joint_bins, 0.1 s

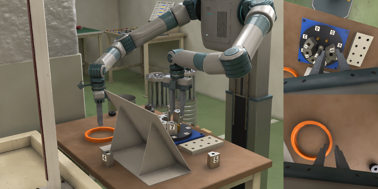R joints 62 25 -78 67 -113 80 63, 703 -203 47, 0 0 -100, -38 -92 0, 28. L joints 67 30 -93 121 -114 88 -65, 448 91 124, -1 0 -100, -39 92 0, 37. Torso joints 885. Base. Camera 1532 1497 725, -51 -81 -28, -84 54 -3

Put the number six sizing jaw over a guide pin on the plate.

128 128 128 128 128 128 128 55 126 128 127 127 126 127 127 55 128 128 128 128
